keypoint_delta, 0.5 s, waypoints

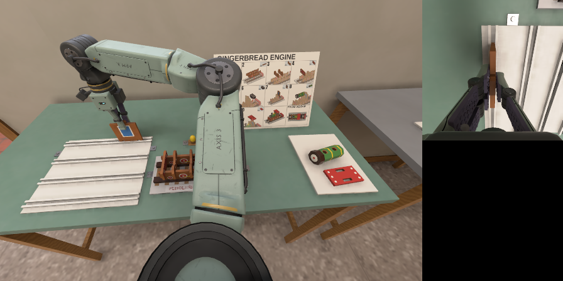R -324 404 447, 0 100 0, 8 0 -100, 9. Base. Head -5 48. Camera 501, 0 74 67, 100 0 0

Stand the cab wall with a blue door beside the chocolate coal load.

R500500500499500507501500493 B500500500
